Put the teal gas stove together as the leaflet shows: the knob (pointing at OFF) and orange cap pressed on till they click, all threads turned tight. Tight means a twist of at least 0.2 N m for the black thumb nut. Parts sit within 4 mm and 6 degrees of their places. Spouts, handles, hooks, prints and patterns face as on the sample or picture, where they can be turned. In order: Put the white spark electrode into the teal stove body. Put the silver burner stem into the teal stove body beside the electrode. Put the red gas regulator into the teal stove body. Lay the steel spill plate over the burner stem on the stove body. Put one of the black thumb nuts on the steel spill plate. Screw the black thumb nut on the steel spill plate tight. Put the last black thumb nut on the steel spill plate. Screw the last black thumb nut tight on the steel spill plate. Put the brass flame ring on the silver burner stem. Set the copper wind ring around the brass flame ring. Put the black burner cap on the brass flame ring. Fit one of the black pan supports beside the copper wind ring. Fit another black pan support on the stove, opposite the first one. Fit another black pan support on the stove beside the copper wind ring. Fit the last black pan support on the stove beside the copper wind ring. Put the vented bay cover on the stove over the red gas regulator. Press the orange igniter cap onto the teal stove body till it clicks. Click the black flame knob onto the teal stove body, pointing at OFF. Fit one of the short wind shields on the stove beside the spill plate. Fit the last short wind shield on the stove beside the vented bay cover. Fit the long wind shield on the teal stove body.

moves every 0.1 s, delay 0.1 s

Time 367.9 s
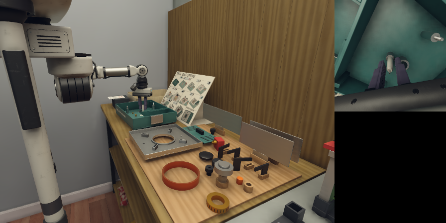C517 R463579518500600501403500524021e378524484

hold
hold
hold
hold
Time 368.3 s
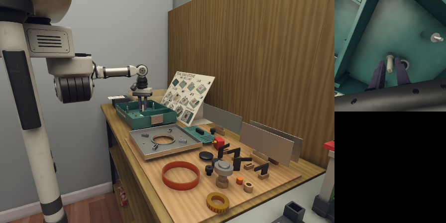C517 R463579518500600501403500524021e378524484

hold
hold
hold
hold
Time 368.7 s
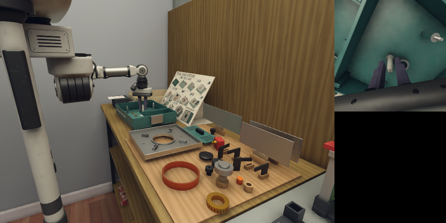C517 R463579518500600501403500524021e378524484

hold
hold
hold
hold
